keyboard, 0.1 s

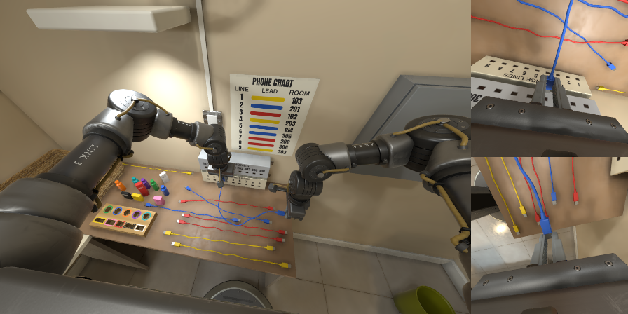R 204 590 270, 0 100 1, 17 -1 99, 10. L -57 614 457, 4 98 22, -99 0 17, 14. Base. Camera 1574, 0 72 70, 100 0 0

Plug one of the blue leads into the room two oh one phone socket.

R> r1 s1 x10 L> d1 f1 w2 x13
